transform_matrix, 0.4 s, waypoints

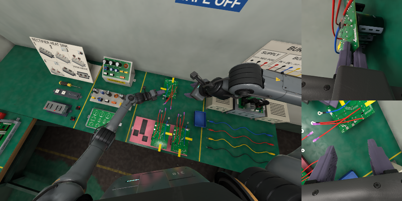R 416 -266 284, 39 11 -91, 71 -66 23, 56. L 518 -150 57, 24 -93 -28, -7 27 -96, 7. Base. Camera 212 -7 818, 31 -4 -95, -14 -99 0
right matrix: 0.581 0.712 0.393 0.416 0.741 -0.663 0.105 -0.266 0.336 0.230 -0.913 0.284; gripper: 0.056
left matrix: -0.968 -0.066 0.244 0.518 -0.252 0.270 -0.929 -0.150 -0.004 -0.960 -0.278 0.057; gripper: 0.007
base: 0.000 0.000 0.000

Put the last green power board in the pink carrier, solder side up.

right matrix: 0.581 0.713 0.393 0.416 0.741 -0.663 0.106 -0.265 0.336 0.230 -0.913 0.284
left matrix: -0.968 -0.037 0.250 0.517 -0.252 0.096 -0.963 -0.147 0.012 -0.995 -0.103 0.127; gripper: 0.000
